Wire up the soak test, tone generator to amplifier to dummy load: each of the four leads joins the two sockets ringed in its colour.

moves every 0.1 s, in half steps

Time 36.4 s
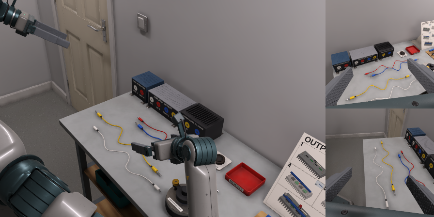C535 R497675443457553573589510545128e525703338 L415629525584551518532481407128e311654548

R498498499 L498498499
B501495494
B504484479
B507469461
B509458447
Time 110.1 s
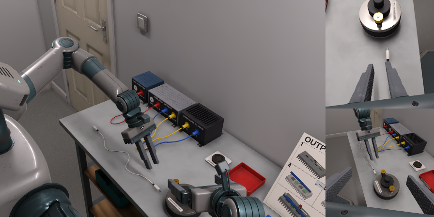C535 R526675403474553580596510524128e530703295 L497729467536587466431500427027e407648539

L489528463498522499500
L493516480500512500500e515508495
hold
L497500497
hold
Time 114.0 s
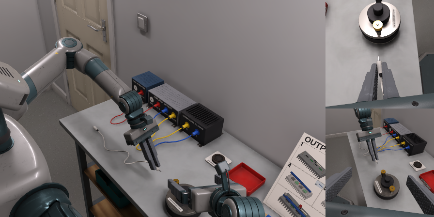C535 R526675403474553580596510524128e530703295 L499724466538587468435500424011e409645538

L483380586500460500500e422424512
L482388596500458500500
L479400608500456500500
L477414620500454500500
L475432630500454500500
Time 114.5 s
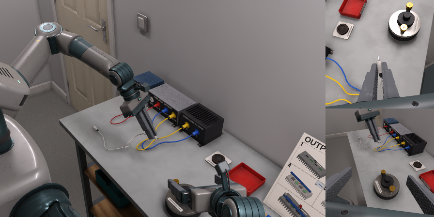C535 R526675403474553580596510524128e530703295 L496703485545587480460500408011e392632540

L474450638500456500500e422482508
L473468644502456501500
L474482649502458501500
L474492649502458501500
L473498651502458501500
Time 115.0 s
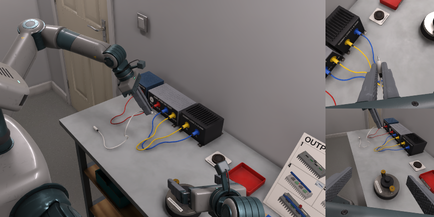C535 R526675403474553580596510524128e530703295 L491696514549587494489499401011e377631542

L473506651502458501500e455512506
L471514650502458501500e462514504
L473526646500458500500e473516504
L474540642500456500500
L475558634502456501500
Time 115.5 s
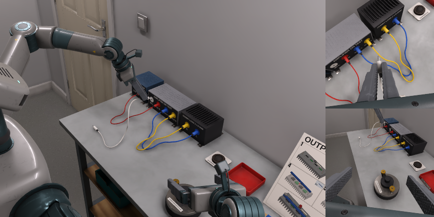C535 R526675403474553580596510524128e530703295 L486700544548587508518499402011e369634543

L476574626503456499500
L477588618503456499500
L478598610503458499500
L481604602502460501500e523542507
L483606597502460501500e530540505
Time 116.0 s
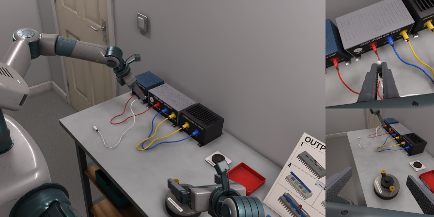C535 R526675403474554580596510524128e530703295 L482717568543587522546500411011e369642545

L497596589502462501500e548538504
L512580580500466500500e559536502
L524554559501476498500
L525530540
L518510520503494499500
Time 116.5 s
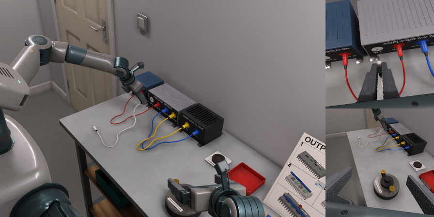C535 R526675403474554580596510524128e530703295 L484733583538587531564500423011e378649545

hold
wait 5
L499498497
hold
hold
L504498500
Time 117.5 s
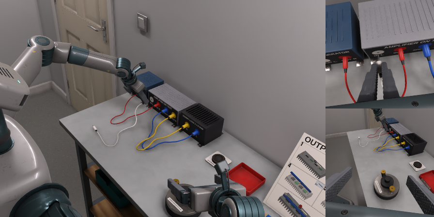C535 R526675403474553580596510524128e530703295 L485733584538587532564500423011e380649545

L509496504
L514496508
L516496513
L521496519
L526496521
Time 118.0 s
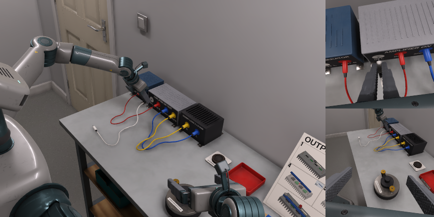C535 R526675403474553580596510524128e530703295 L488733586537587532564500424011e383649545

L528496522
L526496521501500498500
L523496518
L518496514
L513496510
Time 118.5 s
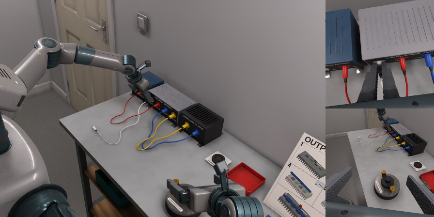C535 R525675403474553580596510525128e531703295 L490733587535589530565500424011e388651544

L507496505
L500496500
L495496496
L496496494
hold
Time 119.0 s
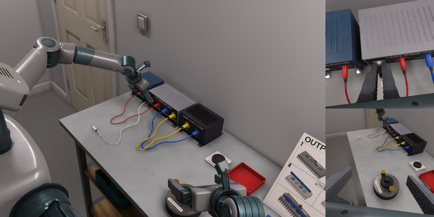C535 R526675403474554580596510524128e531703295 L490733587536588531565500424011e386650545

hold
hold
L500496496
L501496496501500498517
L501496498
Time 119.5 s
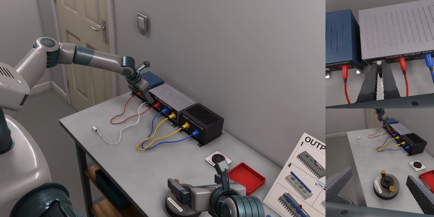C535 R526675403474554580596510524128e530703295 L490733587537587532565500424026e385650545

hold
hold
L498498499
L493490495
L487476489
L472452478500496500500e472468500
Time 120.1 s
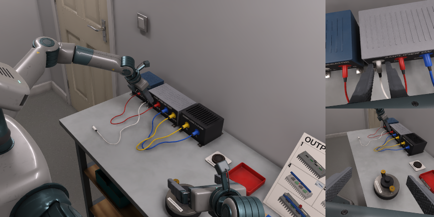C535 R526675403474554580596510524128e530703295 L489732587537587532565500424028e384650545

L457432466500488500500
L443426454500474500500
L436432445500462500500
L433446441500454500500
L431456441499450502500
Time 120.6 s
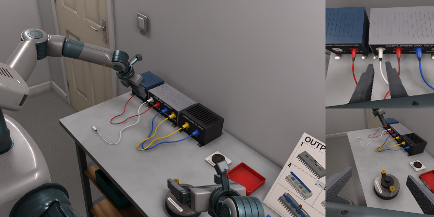C535 R526675403474553580596510524128e530703295 L479719578532587538577500436028e375641544

L429468440499448502500e487470495
L427476439499448502500e493474495
L424486438500448500500e495480496
L424494436500448500500e501484496
L424498436500448500500e503486497
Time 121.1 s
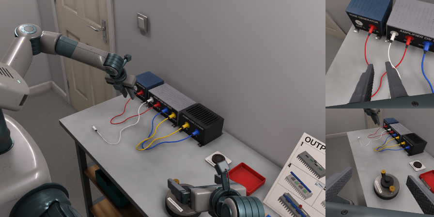C535 R526675403474553580596510524128e530703295 L465715566517587547594500467028e371636544

L424502436499446502500
L424506436499446502500
L426512437499446502500
L429518440499448502500
L430526442499448502500e523504501
